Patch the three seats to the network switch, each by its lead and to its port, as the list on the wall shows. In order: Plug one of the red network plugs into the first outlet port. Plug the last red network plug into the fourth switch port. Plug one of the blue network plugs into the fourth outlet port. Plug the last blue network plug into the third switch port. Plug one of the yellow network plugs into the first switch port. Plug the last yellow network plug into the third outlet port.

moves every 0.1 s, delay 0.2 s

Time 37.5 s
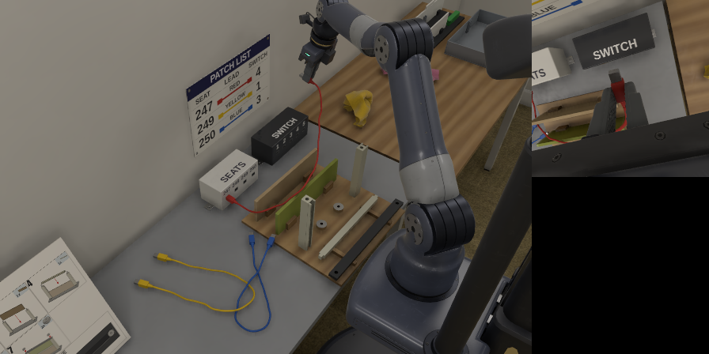C545 R528715569481598512560502580014e567635485

R504547503495500493500
R503545501496500494500
R502543500497500495500
R501539499498500497500
R500531499498500498500
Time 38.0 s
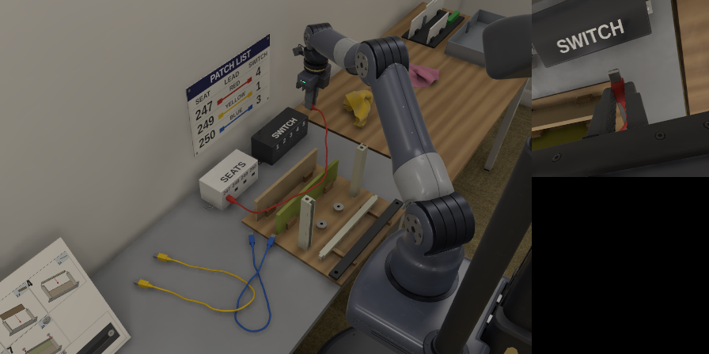C545 R531741572497600500560502580014e562653498

R500520499499500498500
R500509499
hold
R501499499
hold
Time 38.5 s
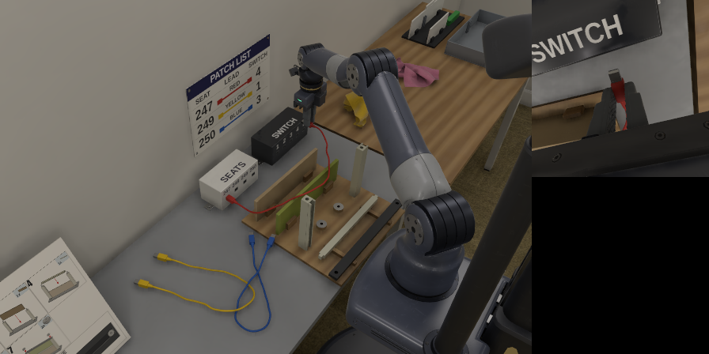C545 R531756572501600497560502580014e559662502

hold
hold
R500498498
hold
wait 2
R500508500
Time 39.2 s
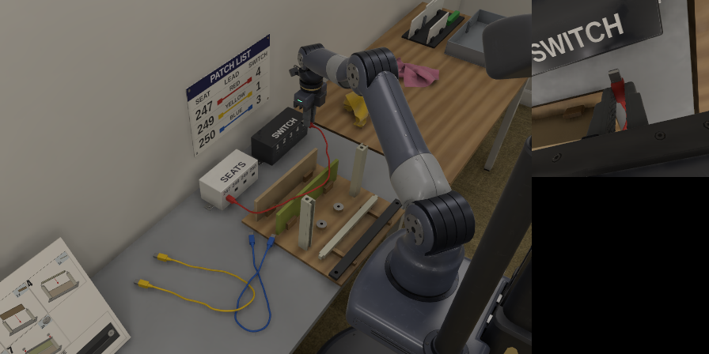C545 R531756572501600497560502580014e559661502

R500518500
R499524501
R499525501
R498525501
R498521502501500500500
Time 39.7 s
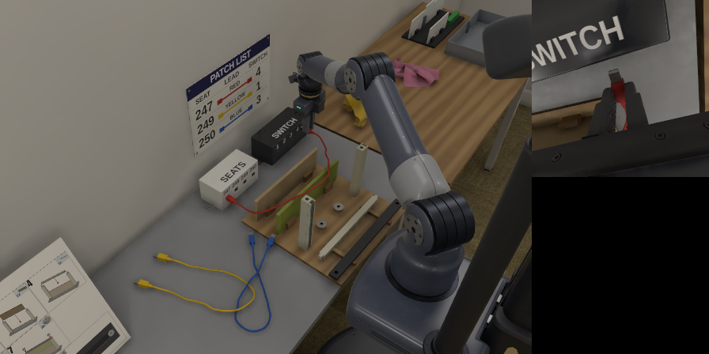C545 R530764572501600497560502580014e558665504

R496513503
R495504504
R495499504
R494499504
R493499505
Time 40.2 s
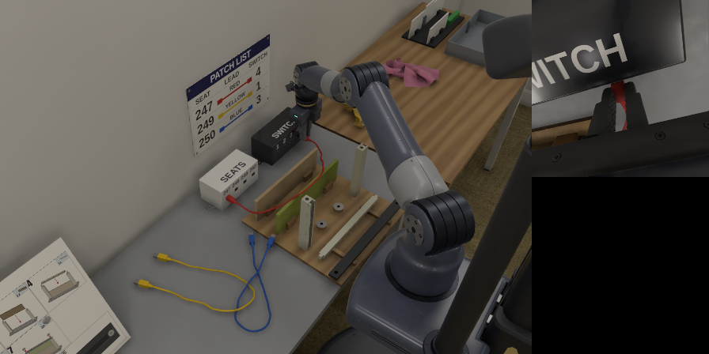C545 R528772574501600498561501580014e556673506

R491498507
R490498508
R488498510
R489498509
hold
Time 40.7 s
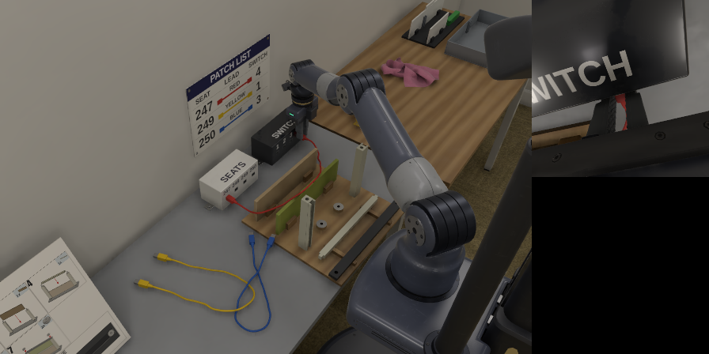C545 R526772575503600496560502580014e555678507

hold
R495498504
R498498502
R500498500
R502498499
R502498499
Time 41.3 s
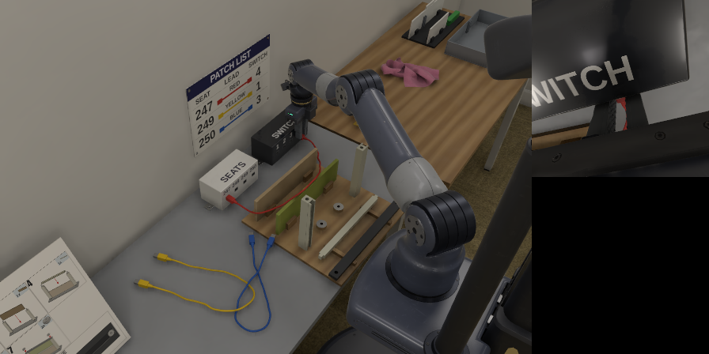C545 R525772576503600496560501580014e555678507

hold
hold
R502498499500500500512
hold
hold
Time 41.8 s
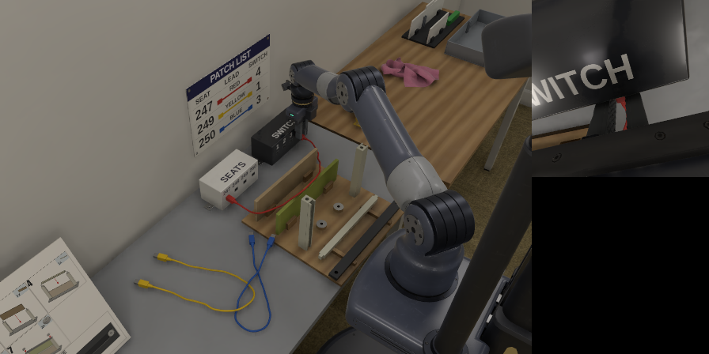C545 R525772576501600498560501580014e555676507

R500499498
R500494499
R500484499
R499472496
R498460491501501500500
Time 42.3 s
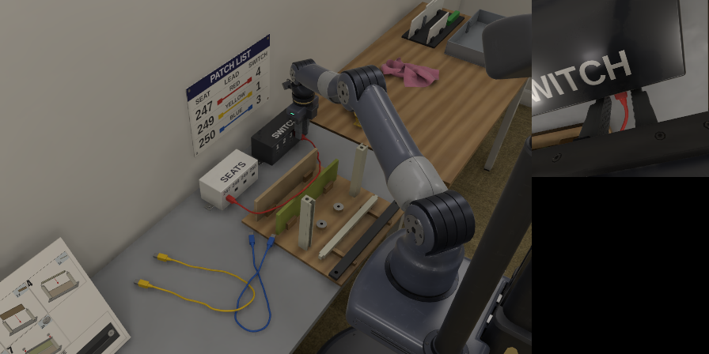C545 R526770576501600497560501580026e555676507

R494458481502504500500
R489464468503508500500
R485475457504510501503
R483483452505511501500
R482486449505511501500
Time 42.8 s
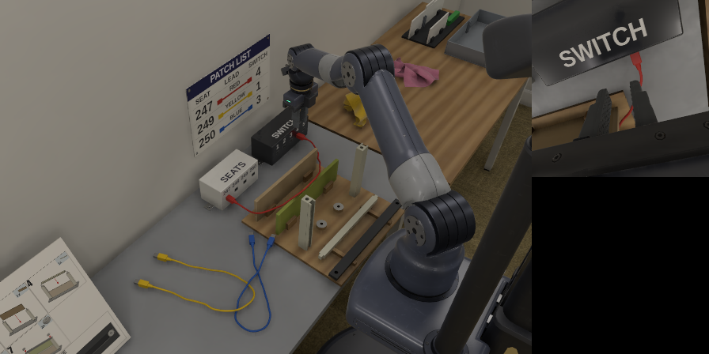C545 R522752566501600501567498575026e555657498

R482488449505511501500
R482490449505512501500
R482492450505512502500
R482494450505511502500
R482496449505511502500
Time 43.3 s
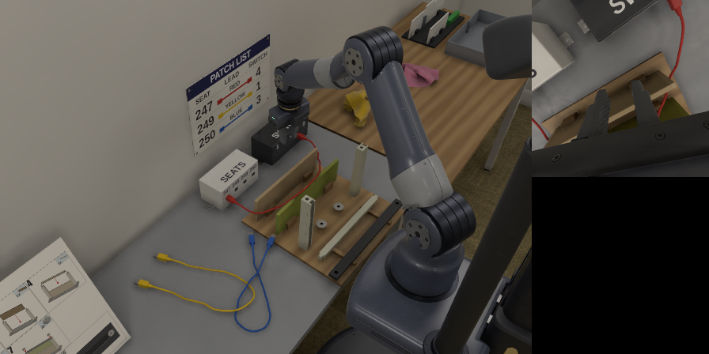C545 R513745539500599511581493558029e553637479

R482499449505512503500
R482501450504512503500
R482504450504511503503
R482506449505511503500
R482508450505512504500
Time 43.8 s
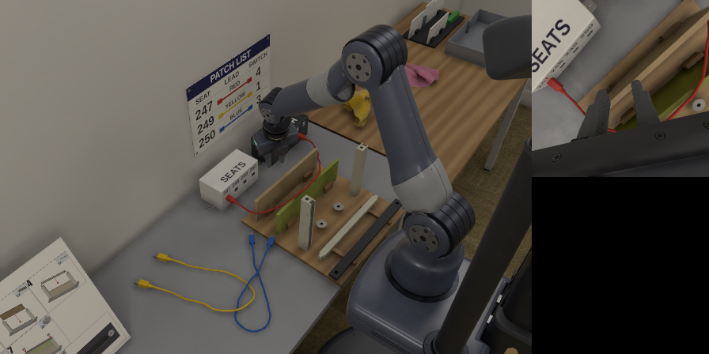C545 R503745511499598521592493539029e550627462

R482509451504512504500
R483511452504511504500
R483515452505511504500
R485522459504509504500
R489531469503507503500
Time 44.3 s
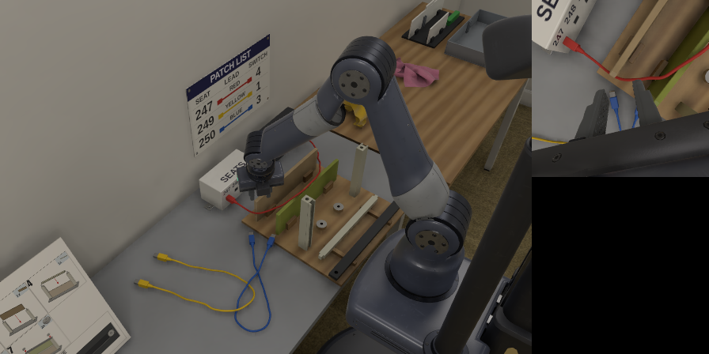C545 R493750484497595530598497519032e543625448

R493533481501505502500
R497527491
R500515498500501501500
R501506500
hold
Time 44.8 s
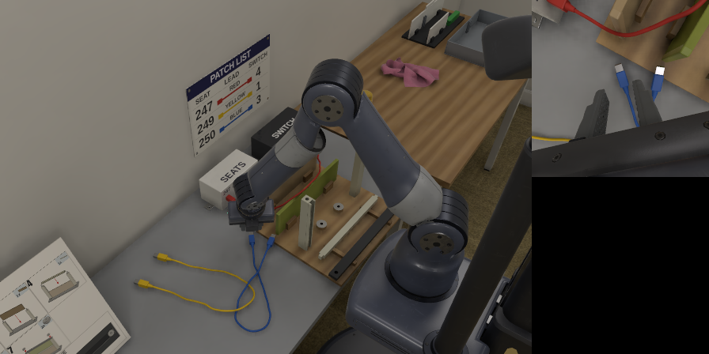C545 R489765472497594534600499510032e530633442

hold
R501499501
hold
R501500501
R501500502
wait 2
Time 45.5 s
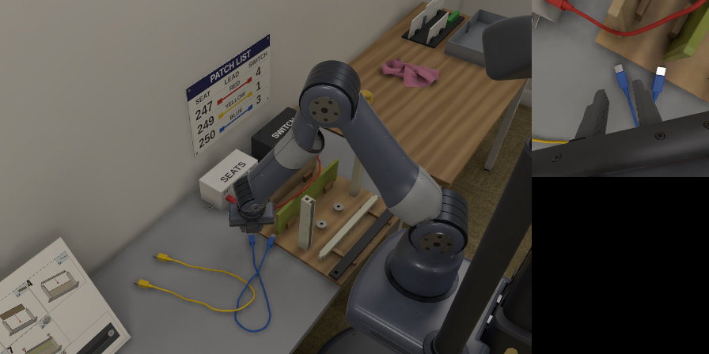C545 R489765472497594534600500510032e528634442

hold
R501509501500499500500
R501520503501498500500
R500529505501498500500
R500530505501498501500
R501526504
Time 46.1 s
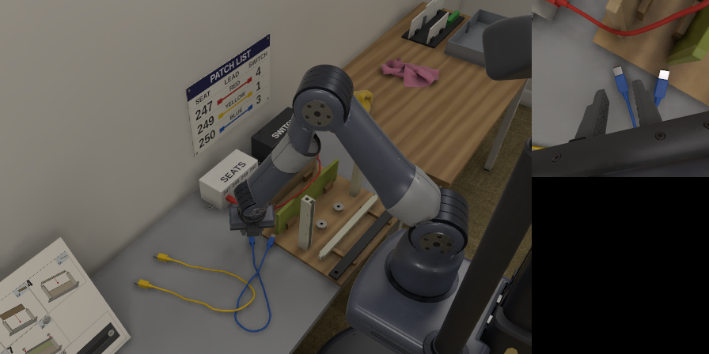C545 R489771473496594535599500511032e526637444

R501517502
R500508501
hold
hold
R501499500500500500468
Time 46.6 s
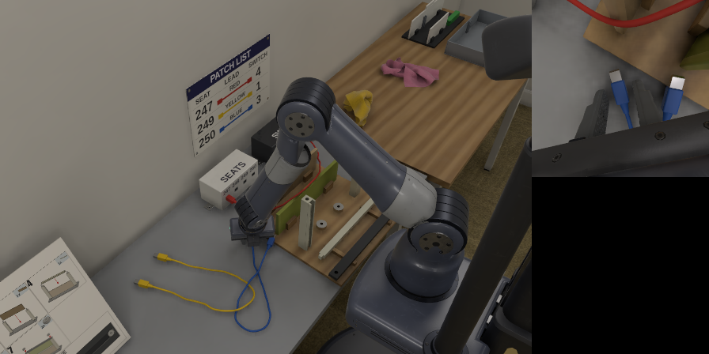C545 R489781475495594535599500513032e519646447

hold
hold
hold
hold
hold
hold
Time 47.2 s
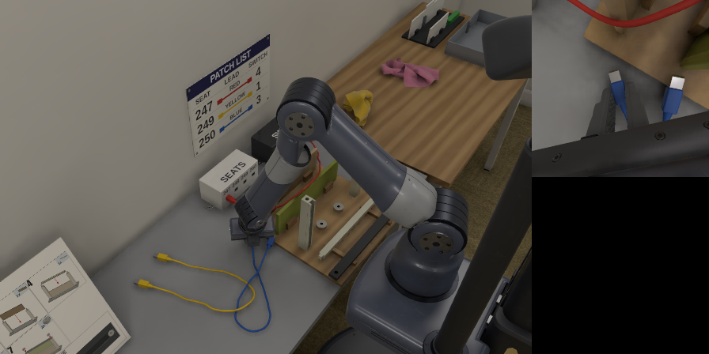C545 R489781475495594535599500513014e519646447

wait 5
R501490496
R502479492
R503466488
R502455485
R500449487500498499500
R496448494499496499500
